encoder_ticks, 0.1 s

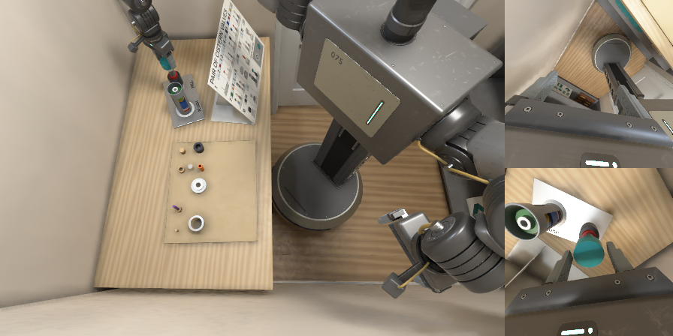R joints 105 84 -118 90 -77 1 80, 367 -648 186, 0 0 -100, 27 -96 0, 64. L joints -11 138 39 140 -59 48 160, 304 317 471, -11 0 -99, -23 -97 3, 110. Torso joints 815. Base. Camera 530 178 1045, -17 -29 -94, -79 62 -5
3244,3004,706,3067,1173,2065,2955,64,1924,3623,2486,3637,1381,2599,3871,110,815,0,0,2048

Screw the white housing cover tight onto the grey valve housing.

3256,3008,716,3071,1150,2064,2955,64,1925,3622,2486,3637,1381,2599,3871,110,815,0,0,2048
